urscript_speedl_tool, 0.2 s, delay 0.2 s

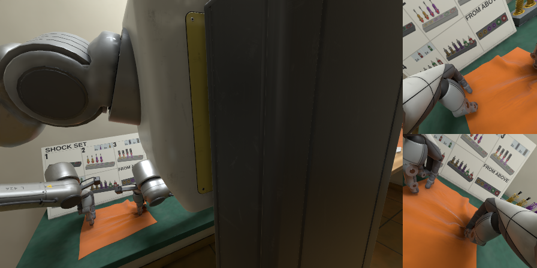R -272 468 622, -8 100 -5, -42 1 91, 0, tips 18 45 132, 18 60 134, 7 49 68, -11 47 60. L -443 463 587, 15 98 -11, 41 -16 -90, 14, tips 15 -29 134, 16 -70 136, 7 -47 80, -11 -43 71. Base. Camera 482, -1 25 97, 100 6 0

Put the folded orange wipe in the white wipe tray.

speedl(in_tool([0.000, 0.000, 0.000, 0.00, 0.00, 0.00]), a=5) # right
rq_move(255) # right
set_thumb([0.000, 0.000, 0.000]) # right
set_index([0.000, 0.000, 0.000]) # right
set_middle([0.000, 0.000, 0.000]) # right
set_ring([0.000, 0.000, 0.000]) # right
speedl(in_tool([0.005, 0.000, -0.025, 0.00, 0.00, 0.00]), a=5) # left
rq_move(189) # left
set_thumb([-0.004, 0.035, 0.000]) # left
set_index([0.001, -0.041, -0.005]) # left
set_middle([0.000, 0.000, 0.000]) # left
set_ring([0.000, 0.000, 0.000]) # left
set_base([0.000, 0.000, 0.00])
